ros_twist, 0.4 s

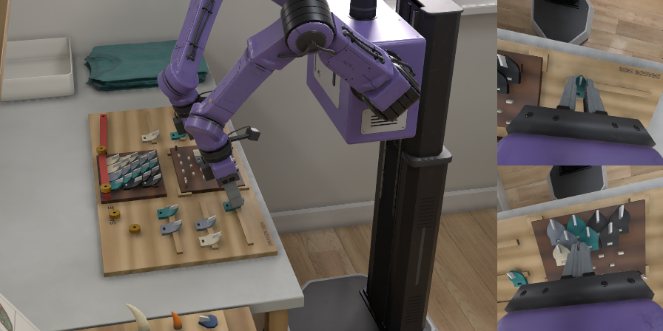R 419 -20 47, -29 0 -96, 1 100 0, 3. L 390 178 36, -29 0 -96, 1 100 0, 18. Base. Camera 708 1709 1044, -19 -84 -51, -98 22 0

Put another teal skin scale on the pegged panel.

right_twist: {linear: {x: 0.001, y: 0.001, z: 0.000}, angular: {x: -0.01, y: 0.01, z: 0.00}}
right_gripper: {position: 0.017}
left_twist: {linear: {x: 0.001, y: 0.001, z: 0.000}, angular: {x: 0.00, y: 0.00, z: 0.00}}
left_gripper: {position: 0.000}
cmd_vel: {linear: {x: 0.000, y: 0.000}, angular: {z: 0.000}}
